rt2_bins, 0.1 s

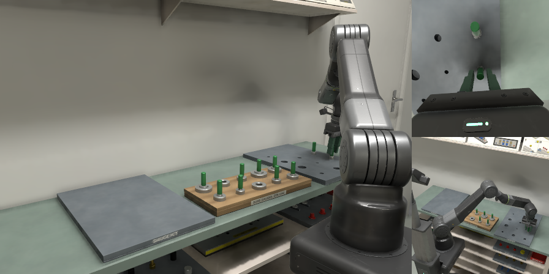R 446 -567 55, 14 -2 -99, -10 -100 0, 29. Base. Camera -213 694 420, 74 -64 -23, -65 -76 0

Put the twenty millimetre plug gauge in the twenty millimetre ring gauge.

0 128 128 128 128 128 128 248 128 128 128
